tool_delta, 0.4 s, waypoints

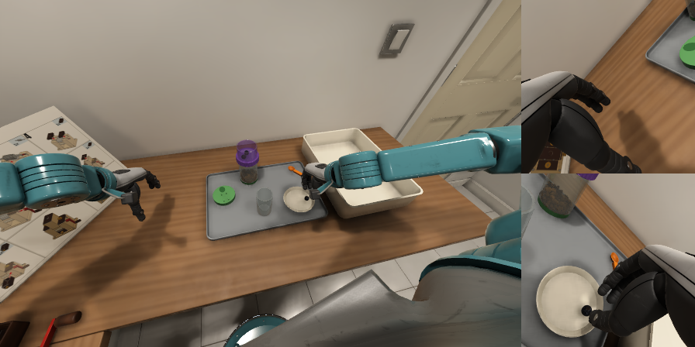R 155 448 340, 0 100 0, -24 0 97, 21, tips 15 28 124, 21 65 125, 4 65 125. L -306 403 276, 0 100 -2, 7 -2 -100, 89, tips 15 5 125, 21 -99 125, 4 -98 126. Base. Head -24 47. Camera 1331, 0 73 68, 100 0 0

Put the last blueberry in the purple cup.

R500498526500500501501t500499501i500500500m500501500 L500500500500501500499t500500500i500500500m500499500 B500499500
